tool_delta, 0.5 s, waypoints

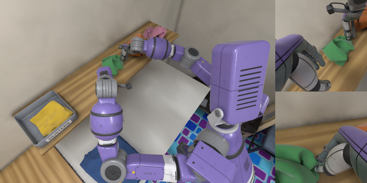R -101 670 712, -38 92 -5, -12 0 99, 0, tips 15 40 125, 21 50 126, 3 47 125, -13 47 122. L -140 566 443, -9 95 30, 28 31 -91, 32, tips 15 -24 124, 21 -70 125, 4 -70 125, -13 -71 121. Base. Camera 1826, 0 83 56, 100 0 0

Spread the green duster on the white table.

R504499483500500500501t507545472i496472485m503488493r500500500 L500500500500500500501t500500500i500500499m500500500r500501501 B500500500
